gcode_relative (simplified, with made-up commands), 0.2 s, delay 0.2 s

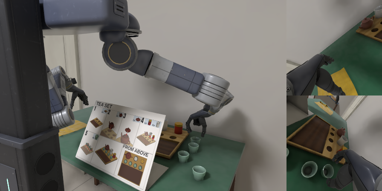R 494 -405 74, 0 0 -100, 37 93 0, 57, tips 15 11 124, 24 82 125, 6 83 125, -10 40 66, -22 39 59. L 422 289 156, 0 0 -100, -98 17 0, 96, tips 15 12 123, 21 -106 124, 4 -106 125, -13 -107 122, -28 -104 102. Base. Camera -430 -507 470, 90 39 -22, 40 -92 0

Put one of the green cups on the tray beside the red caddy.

T1 G91 G1 X-1.2 Y0.4 Z-10.2 A-0.3 B0.6 C-0.4 S56.8
